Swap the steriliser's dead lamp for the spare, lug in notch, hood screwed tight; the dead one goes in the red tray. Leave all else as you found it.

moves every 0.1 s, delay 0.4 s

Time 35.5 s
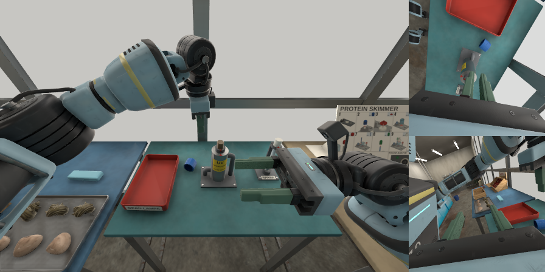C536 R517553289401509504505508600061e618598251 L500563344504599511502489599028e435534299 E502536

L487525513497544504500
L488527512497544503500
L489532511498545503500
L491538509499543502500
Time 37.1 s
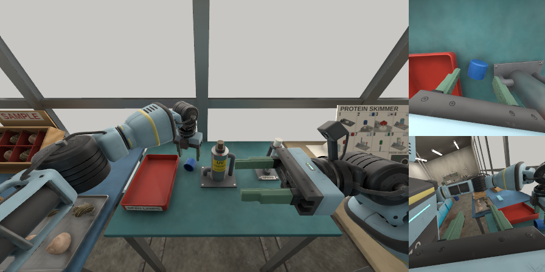C536 R517553289401509504505508600061e618598251 L488608357500600500595499468074e435554300 E502536

L502524500
L502528500
L501525501
L500523500
L500519500
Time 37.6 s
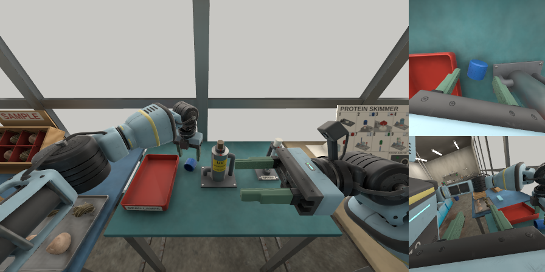C536 R517553289401509504505508600061e618598251 L488611357500600500595499468066e436556300 E502536

L500511500501500501500
hold
hold
L500499500500500500460
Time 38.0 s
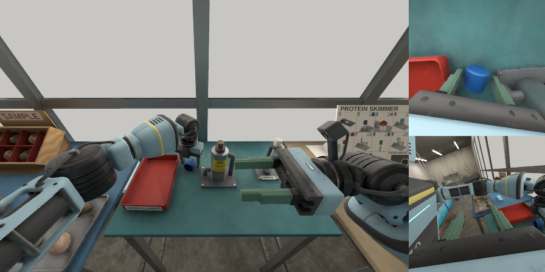C536 R517553289401509504505508600061e618598251 L489622357501600499595499468066e438561299 E502536

L500499500500500500460
L500500500500500500460
L500500500500500499460
L500500500500500500490
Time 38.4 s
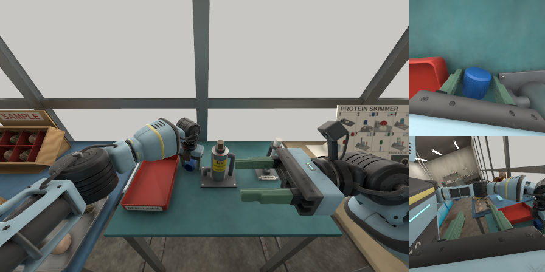C536 R517553289401509504505508600061e618598251 L489624357500600500595500468066e438562299 E502536

L500500500500500500490
L500500500500500500490
hold
hold
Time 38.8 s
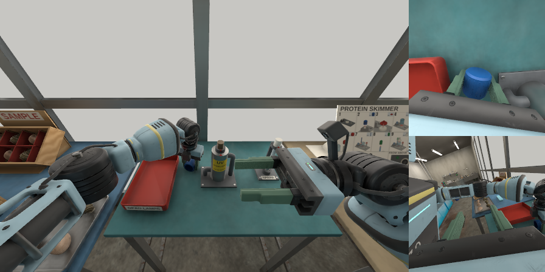C536 R517553289401509504505508600061e618598251 L489624357500600500595500468049e438562299 E502536

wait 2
L500489500
L500476500
L501463500
L500455500
L496450499501500499500
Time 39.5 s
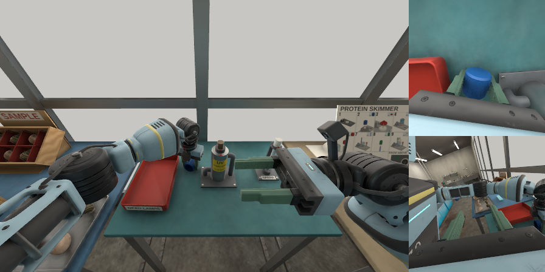C536 R517553289401509504505508600061e618598251 L489623357500600500595500468049e437561299 E502536

L491450496503501498500
L482452493506501497500
R500501502500501499500 L473455490509501497500
R500504511500507496500 L464460486512502495500
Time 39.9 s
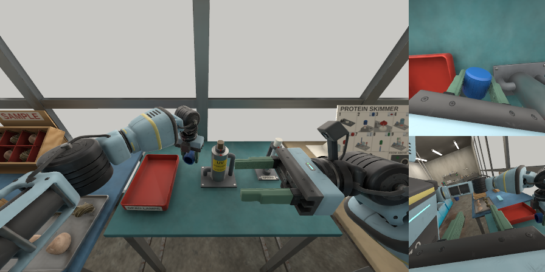C536 R517553289401509504505508600061e618598251 L489606357500600501595500468049e434552300 E502536

R499508523500514491500 L458464483515503494500
R499513535499521486500 L454467482516503494500
R501516543497527483500 L454468482516503494500
R503518549495530482500e490483529 L453468482516502493500
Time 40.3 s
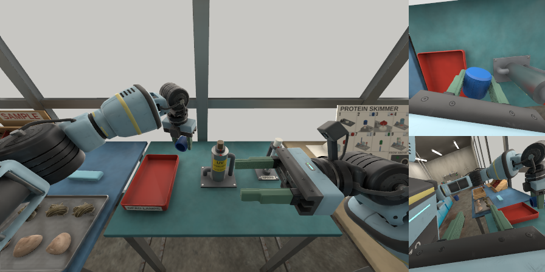C536 R517553290401511506507509599061e619596251 L479586354504599513594500466049e414544296 E502536

R504518550493532482500 L454468482516502493500
R505518550490532483500 L455469483515503493500
R506518548489531484500 L458470484514503494500
R506517543488529486500 L465475486512502495500
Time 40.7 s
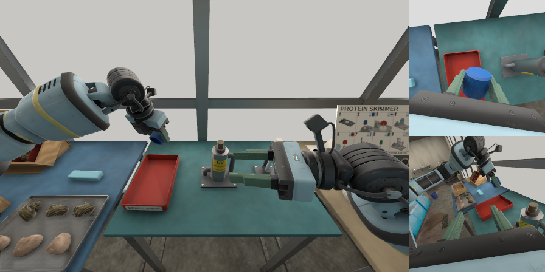C536 R518560309416535542547505588061e619587260 L456569345516591539593500462049e386543281 E502536

R505515537488526489500 L472480489510502496500
R503511526490519492500 L480486492507501497500
R502507516493512495500 L488491495505501498500
R502504508 L495496498
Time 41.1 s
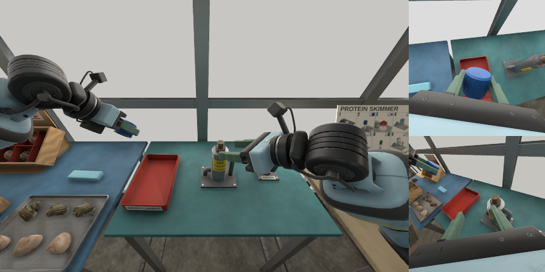C536 R520568329453559565582502558061e606581276 L438557338526578557591500459049e368544262 E502536

R501502503499502499500
R500501500 L500500500
hold
hold
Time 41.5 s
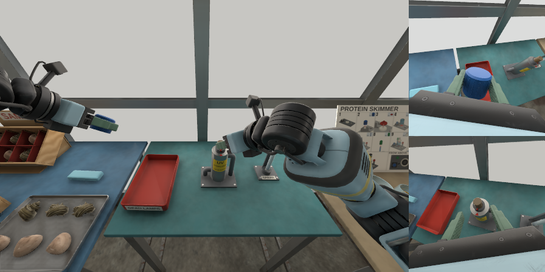C536 R521571337471569566592500540061e598577283 L432553336529572562590500457049e363544253 E502536

hold
R496507507500500500482
R493514515
R491518518
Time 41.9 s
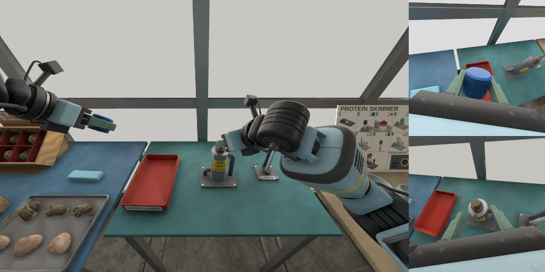C536 R521571338472570566592500539061e597577283 L432553336529573562590500457049e363544253 E502536

R492516517
R494512512
R496508508501500501500
R497505504
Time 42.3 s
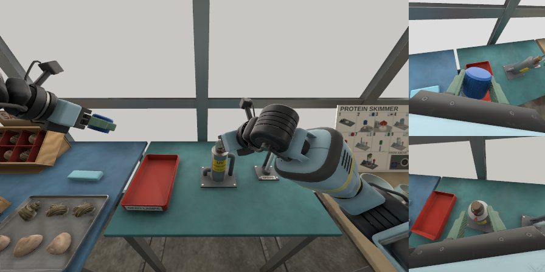C536 R518577344472570566592500539043e595579283 L432553336529573562590500457049e363544253 E502536

R499502502
hold
R500500501
R500500500500500500460
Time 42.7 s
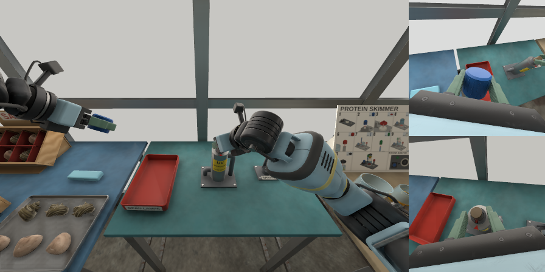C536 R517580347472569566592500539043e593580283 L432553336529573562590500457049e363544253 E502536

R500500500500500500460
R500500500500500500464
hold
hold
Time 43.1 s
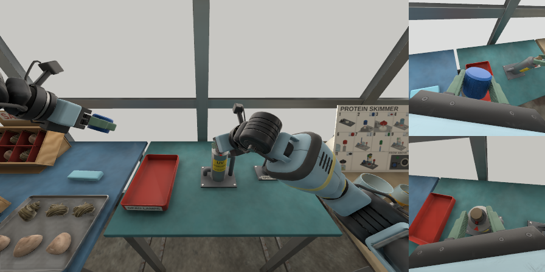C536 R517580347472569566592500539036e593580283 L432553336529573562590500457049e363544253 E502536

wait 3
R500489500
R500478500
R500466500 L500499500
R500458500
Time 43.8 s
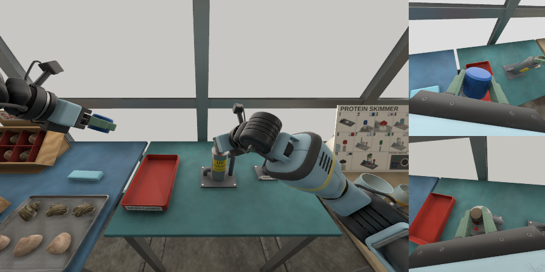C536 R517580347472569566592500539024e593580283 L432553336529573562590500457049e363544253 E502536

R500453499
R500453499
R500452500
R499453500
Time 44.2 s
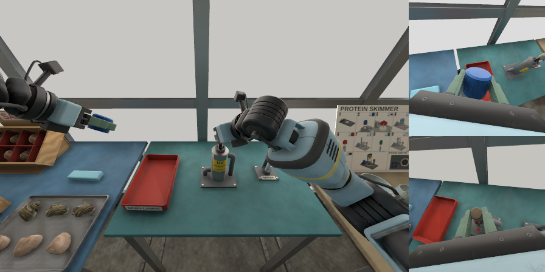C536 R517566347472569566592500539024e591573287 L432552336529573562590500457049e363544253 E502536

R499457500500499499500
R498463499501497497500
R493476497504492493500
R486490495506485488500
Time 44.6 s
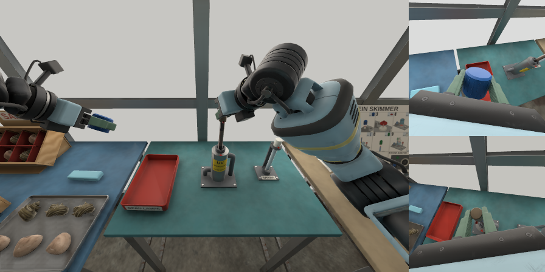C536 R516546347472569566592500539024e587559292 L432552336529573562590500457049e363544253 E502536

R480505493508479483500
R476514491509475479500
R474519490510472478500
R474519490510472478500
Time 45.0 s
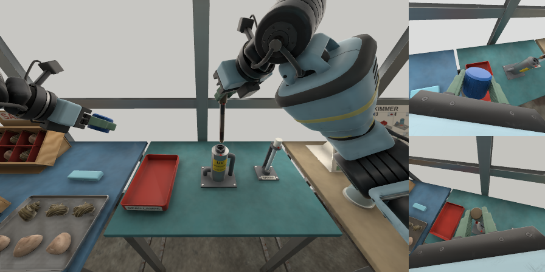C536 R513535346471569566586488550024e584549294 L432552336529573562590500457049e363544253 E502536

R474520490511472478500 L500500500
R474520490512472478500
R474521490512472478500
R475522490512472478500
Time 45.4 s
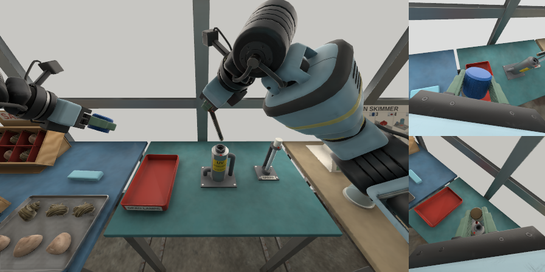C536 R501543341467570563545453576024e582548294 L432552336529573562590500457049e363544253 E502536

R475525490512473478500
R474527490512474477500
R473529490513474476500
R474531491513474476500
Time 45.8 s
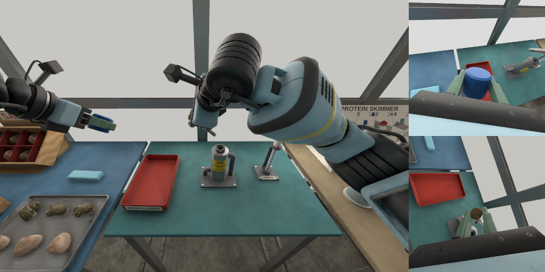C536 R491551338465571561499434575024e579547295 L432553336529573562590500457049e363544253 E502536

R474534491513475476500
R474536490512476476500
R474539490512476475500
R474543490512476473500
